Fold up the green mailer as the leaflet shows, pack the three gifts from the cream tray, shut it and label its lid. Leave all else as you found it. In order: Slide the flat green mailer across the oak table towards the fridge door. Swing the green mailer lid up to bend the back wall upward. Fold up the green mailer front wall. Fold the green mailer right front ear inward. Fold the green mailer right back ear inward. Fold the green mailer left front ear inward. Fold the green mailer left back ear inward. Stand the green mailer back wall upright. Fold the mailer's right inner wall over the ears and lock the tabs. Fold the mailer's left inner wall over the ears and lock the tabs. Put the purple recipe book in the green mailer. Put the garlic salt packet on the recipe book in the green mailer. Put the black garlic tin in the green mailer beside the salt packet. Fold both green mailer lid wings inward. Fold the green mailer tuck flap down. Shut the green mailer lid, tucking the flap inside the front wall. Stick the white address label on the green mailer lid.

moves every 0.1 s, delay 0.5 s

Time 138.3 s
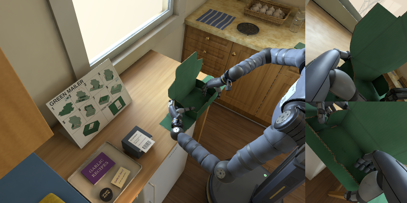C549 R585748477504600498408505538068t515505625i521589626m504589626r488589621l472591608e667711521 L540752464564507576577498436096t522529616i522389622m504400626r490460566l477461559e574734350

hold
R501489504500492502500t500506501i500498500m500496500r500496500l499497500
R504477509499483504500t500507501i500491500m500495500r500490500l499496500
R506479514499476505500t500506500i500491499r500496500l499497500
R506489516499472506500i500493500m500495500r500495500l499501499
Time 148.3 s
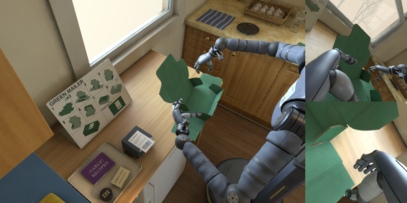C549 R582756536515599500401515502052t515513624i521580625m504581625r487582622l473583609e677705527 L542727437564507576577500436096t509530614i519405627m504400625r490460566l477461559e574719319

hold
Lt501491505i499506501m500516498
Lt505457507i498541499m501552470
Lt509433488i499545497m502554449
Lt511436463
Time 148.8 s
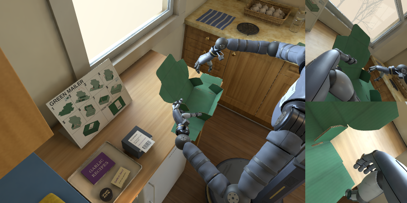C549 R582756536515599500401515502052t515513624i521580625m504581625r487582622l473583609e677704527 L542727437564507576577500436096t509530614i519405627m504400625r490460566l477461559e575719319

Lt506464458
Lt487508464m500501494
Lt484524475i499501499
Lt484527478
Lt489531473i498500500
L501499500500500501500t492526487i498497501
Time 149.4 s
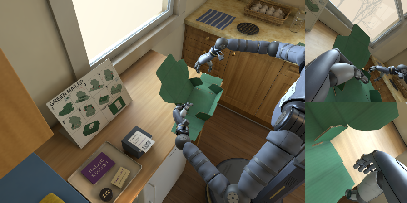C549 R582756536515599500401515502052t515513624i521580625m504581625r487582622l473583609e677704527 L542727437564507576577500436000t538435611i517450625m506456577r490460566l477461559e574719319

L503499503498503509500t495512495i496490504
L505499507495506519500t496511495i495487505
L506500510494508525500t496511496i494487505
L507500510493509527500t495513495i493485506
L508499510493509527500t496511498i493486506
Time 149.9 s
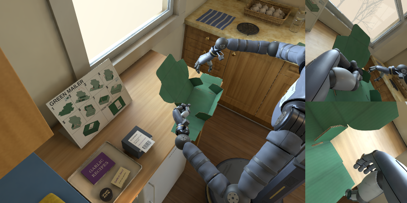C549 R582756536515599500401515502052t515513624i521580625m504581625r487582622l473583609e677704527 L542727437564507576577500436000t531443587i520466618m506457574r490460566l477461559e575719319

L508499510493509526500t497511497i493485506
L508500509493509526500t498507497i493488504
L509500509494509526500t498504497i495494501
L509500510494509526500t498502498i497498501e485485507
L510500511493509526500t497501498i497498501e485486509
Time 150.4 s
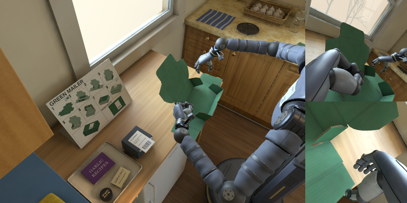C549 R582756536515599500401515502052t515513624i521580625m504581625r487582622l473583609e677704527 L545728441564539566564520426000t531446586i521470616m506457574r490460566l477461559e567714322

L510501511493508527500i498499501e487490511
L511503512494509526500t498500499e489494514
L512504515494510526500t498499499i499500500
L512505517494510526500t497499500i499501500
L514511525494510523500t497499500
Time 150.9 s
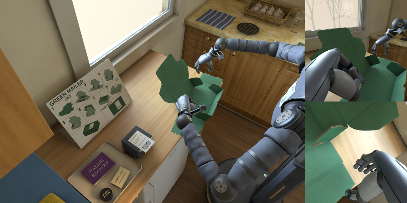C549 R582756536515599500401515502052t515513624i521580625m504581625r487582622l473583609e677704527 L549730446547573549536535414000t527457582i517452624m506457574r490460566l477461559e559707326

L516518534495511518500
L516524542496511511500i500501500
L515528546498510505500t499500500
L514532541499508501500
L512534532499506500500
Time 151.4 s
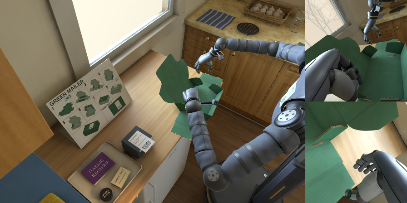C549 R582756536515599500401515502052t515513624i521580625m504581625r487582622l473583609e677704527 L554733453513593534503534406000t523456581i517451625m506457574r490460566l477461559e554707337

R501504499 L508534520
R501511498500501500500 L504532511500501500500
R501515498 L502529505
R500515499500501500500 L501525502
R503512498 L501519501
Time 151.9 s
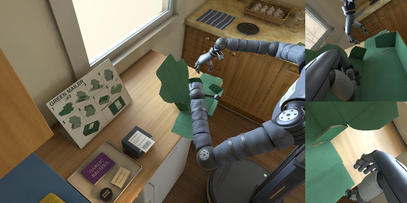C549 R582756536515599500401515502052t515513624i521580625m504581625r487582622l473583609e677704527 L562747474505596527482528406000t521456581i517453624m506457574r490460566l477461559e555715361

R506507497 L500513500
R508502496500502500500 L500506500
R509501496500503500500
R510501496500504500500
R511501496500506500500
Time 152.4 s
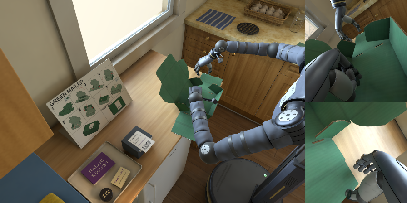C549 R583762536516599500401516504052t515513624i521580625m504581625r487582622l473583609e678707525 L564763479506596527480527406000t521456581i517453624m506457574r490460566l477461559e559721365

R513501495500507499500e514497503
R514501494499507499500 Li500498501
R514502493499507499500i501497500
R514502493500507500500i501496500 Li500497501
R513502493500507499500 Li499497501
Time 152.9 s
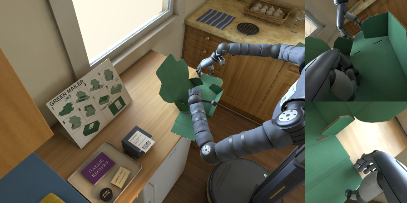C549 R587763534515599499402515509054t515513624i521583625m504581625r487582622l473583609e684707526 L564764479506596527480528406000t521456581i517453624m506457574r490460566l477461559e559721365

R512501493500506499500i501495500
R508501495500504499500
hold
hold
R497493500499498501500i500497500 L500505499
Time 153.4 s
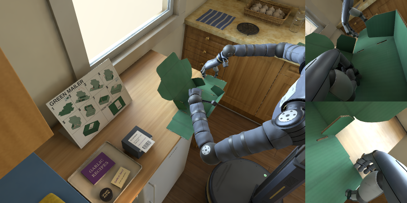C549 R594763530514599497404515522054t515513624i521583625m504581625r487582622l473583609e691706526 L564764479506596527480528406000t521456581i518453624m506457574r490460566l477461559e559721365

R496484498500494503500i499497501 L500507499
R500473489501486507500 L500508499i499497501
R506468480501480511500i499501500 L500509499
R513470476500478516500i500502499
R517476476498479519500i500503499
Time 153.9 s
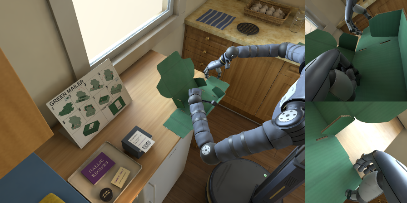C549 R597763529515599496405515527053t515513624i522581625m504581625r487582622l473583609e693706526 L564764479506596527480528406000t521456581i517452624m506457574r490460566l477461559e559721365

R521485479497483521500
R523492482495486523500
R521497486495490520500
R516499491496494516500
R513501493496495513500e522497490
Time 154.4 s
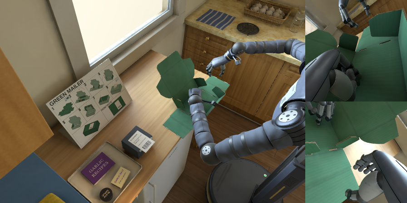C549 R599749520496600499400495497052t515513624i521579625m504581625r487582622l473583609e707698528 L564764479506596528480529406000t521456581i517452624m506457574r490460566l477461559e559721365

R513502493496496513500
R513504493497497513500
R512505493498498512500
R513506493498499512500
R514506494498499512500
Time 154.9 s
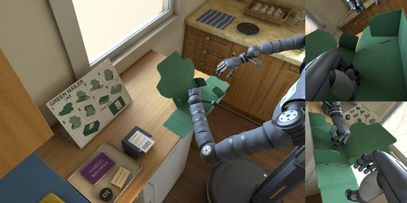C549 R609745511463592489410461479053t515513624i521581625m504581625r487582622l473583609e725688524 L564764479506596528480529406000t521456581i517452624m506457574r490460566l477461559e559721365

R517511493498502515500 Li499496501
R522518491498507519500e522554426
R526526490497512520500
R525532491498517519500 L500509499
R523536491498521518500 Li499495502
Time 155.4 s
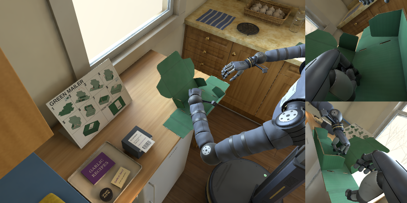C549 R615746506443580483423441478053t515513624i521581625m504581625r487582622l473583609e736702510 L564764479506596528480529406000t521456581i517452624m506457574r490460566l477461559e559721365

R521538491498522518500 Li499494502
R517540493498520516500e462529424 Li499495502
R508544498498515512500
R499544503499510508500
R492541508 Li499497501
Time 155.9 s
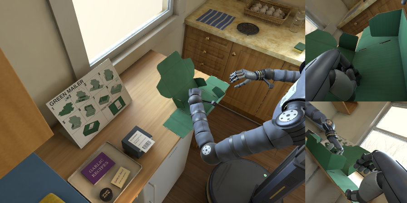C549 R627757502417556495444417494053t515513624i521581625m504581625r487582622l473583609e741728463 L564765479506596528480529406000t521456581i517453624m506457574r490460566l477461559e559721365

R490531508
R493516505 Li499497501
Li499496501
hold
hold
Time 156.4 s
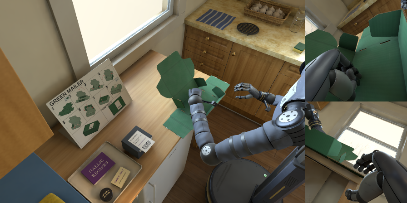C549 R633778501409535520466407509053t515513624i521581625m504581625r487582622l473583609e721741442 L564764479506596528480529406000t521456581i517452625m506457574r490460566l477461559e559721365

Li499495502
Li499494502
R498501502
R498502503 Li499495501
hold
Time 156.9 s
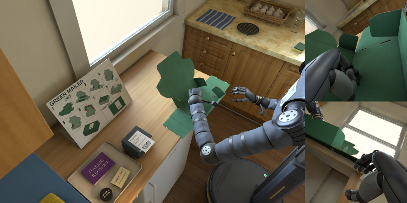C549 R631783503409536519465407509053t515513624i521581625m504581625r487582622l473583609e719742444 L564765479506596528480529406000t521456581i517453624m506457574r490460566l477461559e559721365

Li499496501
Li498491503
hold
R494500505e499501505 Li498492502
R486500512e493503511 Li499494502
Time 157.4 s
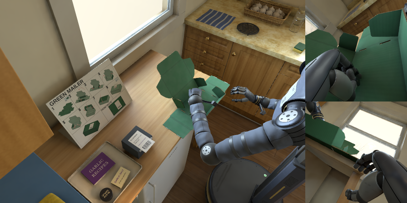C549 R631784503409536519465407509053t515513624i521581625m504581625r487582622l473583609e718742444 L564764479506596528480529406000t521456581i517452625m506457574r490460566l477461559e559721365

R482499517e489505513 Li499494502
R481498517e489505512 Li500498501
R486493513e496502509 Li499496501
R493487507500499499500e506498504 Li499498500
R498483504499499498500 Li499497501
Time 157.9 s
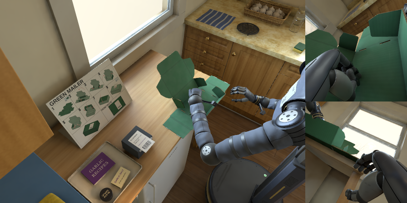C549 R629784504409536519465407509053t515513624i521581625m504581625r487582622l473583609e717743447 L564764479506596528480529406000t521456581i517450625m506457574r490460566l477461559e559721365

R500482503499499498500 Li499495501
R500480503500498497500
R500478502500496496500 Li499496501
R499473502500492493500e521490512 Li499494501
R498468502500487488500e530484528 Li499496501
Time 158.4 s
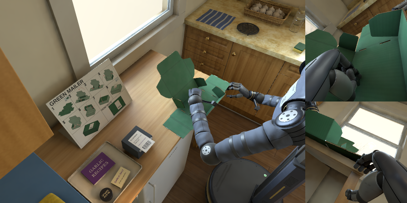C549 R623779510409537518464407509053t515513624i521581625m504581625r487582622l473583609e717743450 L564765479506596528480529406000t521456581i517453624m506457574r490460566l477461559e559721365

R495465501501485486500e534477545
R491466497501485486500e532472555 Li499495501
R488468494502487487500
R486469490504489488500
R484471487505491490500
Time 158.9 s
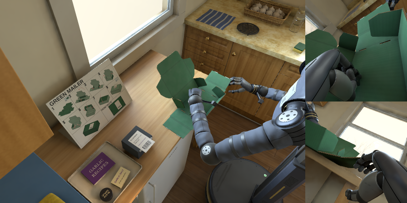C549 R623767511411545510455411505053t515513624i521581625m504580625r487582622l473583609e728738457 L564765479506596528480529406000t521456581i517453624m506457574r490460566l477461559e559721365

R482474485506492491500
R480477483506492492500i501502501e496462556
R478479481506492492500e488458559
R480485481505494493500e482460552 Li499494502
R483490484504495495500
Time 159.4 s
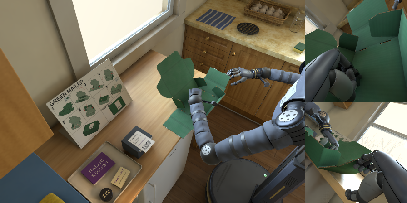C549 R618750507425566493435425488052t515513624i521580625m504581625r487582622l473583609e739722485 L564765479506596528480529406000t521456581i517453624m506457574r490460566l477461559e559721365

R485494486503496496500 Li499492502
R489496489502497497500 Li499493502
R498502500500499500500
R507507508498502502500
R512510513496504504500i500501499
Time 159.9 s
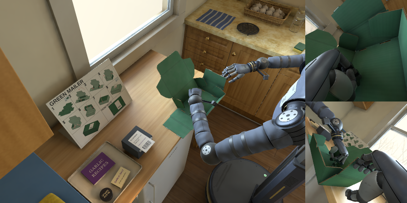C549 R609740497436577492428437472053t515513624i521581626m504581625r487582622l473583609e732702513 L564764479506596528480529406000t521456581i517453624m506457574r490460566l477461559e559721365

R512510515496504504500
R514512517496504504500i499501499
R520518523495506506500
R527524527494507507500
R528527523e508523457
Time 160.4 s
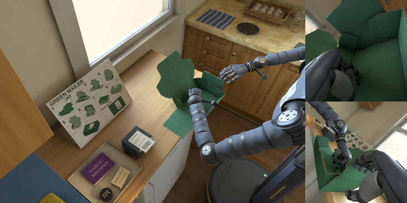C549 R608740495437577492427438470053t515513624i521581626m504581625r487582622l473583609e733704511 L564764479506596528480529406000t521456581i517452625m506457574r490460566l477461559e559721365

R526524512499501501500i500499500e507509475
R525513495e514497480 Li499495501
R519497483499497498500
R498475483499490496500
R476460490499485493500e491467562 Li498493502
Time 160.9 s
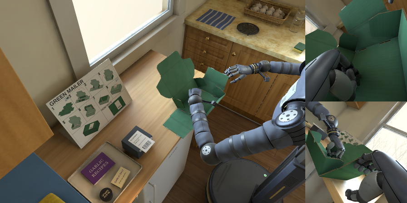C549 R619748506429569492432428483053t515513624i520582625m504581625r487582622l473583609e740721486 L564764479506596528480529406000t521456581i517452625m506457574r490460566l477461559e559721365

R465453495498483492500e477461576 Li498493502
R469459496498485493500r501500500e472464564
R483476498499491496500e482479534 Li499494502
Re493494510
hold
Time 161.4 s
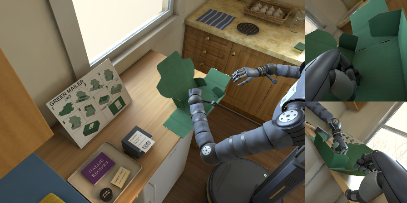C549 R626746501432572485432430477053t515513624i520581625m504581625r487581621l473583609e744712492 L564765479506596528480529406000t521456581i517452625m506457574r490460566l477461559e559721365

Li499495501
Li499496501
R498501502 Li499494502
R498501502 Li498491503
Li498492502
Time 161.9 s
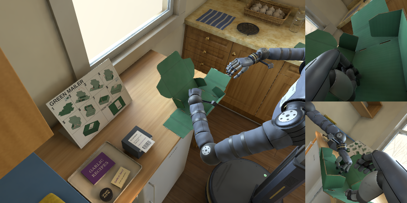C549 R617732499442577472431436466053t515513624i520581625m504581625r488582622l473583609e736702510 L564764479506596528480529406000t521456581i517451625m506457574r490460566l477461559e559721365

Li499495501
Li499496501
Li499495501
Rt500498500i501501500m500502500r499501500l500502500
R491499498502497496500t500490500i501510500m500510500r499510500l500507500e490495512
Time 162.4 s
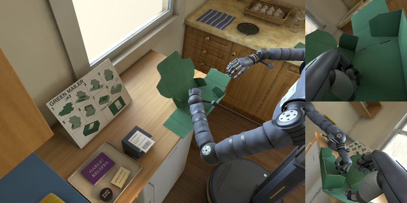C549 R616732499442576472431436467053t515513624i520581625m504581625r488582622l473583609e736703509 L564764479506596528480529406000t521456581i517451625m506457574r490460566l477461559e559721365

R481497494505494491500t500484500i500516500m500516500r500515500l500512498e476488526 Li498493502
R475494493508492488500r500514500e466489530 Li499494502
R474494492508493486500i500507500l500507497e462499524 Li498493502
R472495489509495484500m500502500e455512518 Li499494502
R470495487509498482500e447520513
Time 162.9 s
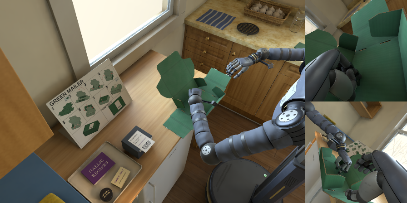C549 R616733499442577472431436466054t515512624i521582625m504582625r488582622l472585609e735702511 L564765479506596528480529406000t521456581i517453624m506457574r490460566l477461559e559721365

R472496484507507482500e450518509
R476498481506517484500e456514505 Li499495501
R482501481504523487500 Li499496501
R487502483502526490500
R491503484501527492500
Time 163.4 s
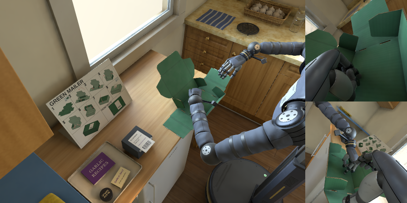C549 R604731494467592479423461450085t515497624i521597625m504597625r487598622l473595607e712704523 L564764479506596528480529406000t521456581i517452625m506457574r490460566l477461559e559721365

R493503485501528493500
R493503485501528494500
R494504485501528494500e461517485 Li499497501
R494504485501527494500e457514483
R494505486502526494500e457513480
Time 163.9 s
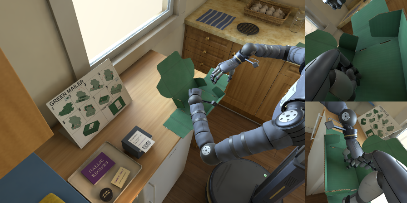C549 R595731484488599494403486478085t515497624i521597625m504597625r487598622l473596607e693713522 L564764479506596528480529406000t521456581i517451624m506457574r490460566l477461559e559721365

R494516492501517495500 Li499498501
R495528500
R498537504500501499500
R499538504 Li499497501
R498536503e517512490
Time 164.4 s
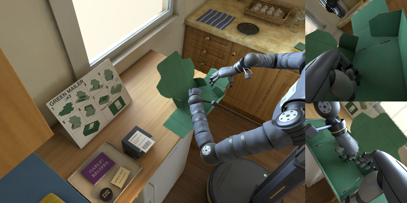C549 R593732476497600499404497528085t515497624i521597625m504597625r487598622l473596607e672722514 L564764479506596528480529406000t521456581i517452624m506457574r490460566l477461559e559721365

R496533503499500499500
R494528504498500497500
R491523507498500496500
R490517509498500494500
R489512509497500493500 L499507499
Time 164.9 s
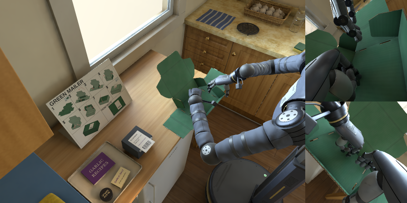C549 R592748475500600500408500538085t515497624i521597625m504597625r487598622l473596607e678727509 L564764479506596528480529406000t521456581i517453624m506457574r490460566l477461559e559721365

R491509507497500494500 L498493497
R494508506498500496500 L497474494
R497507503t500502500 L495457491501500500500i500501500
R500508500t500502501 L493454484503501499500i500503499
R501508500t500502501 L487463469508501497500
